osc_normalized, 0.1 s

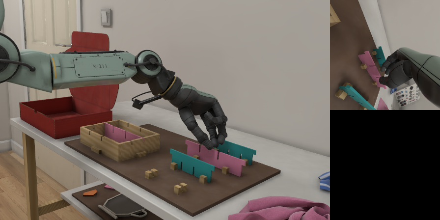R 478 -361 78, -15 -60 -79, 96 -29 3, 17, tips 19 38 149, 31 74 150, 8 74 150, -14 49 79. Camera -360 -644 375, 87 44 -24, 46 -89 3

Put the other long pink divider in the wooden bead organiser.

[0.002, 0.000, -0.044, 0.000, 0.000, 0.000, 0.71, 0.000, 0.000, 0.000, 0.000, 0.000, 0.000, 0.000, 0.000, 0.000, 0.000, 0.000, 0.000]
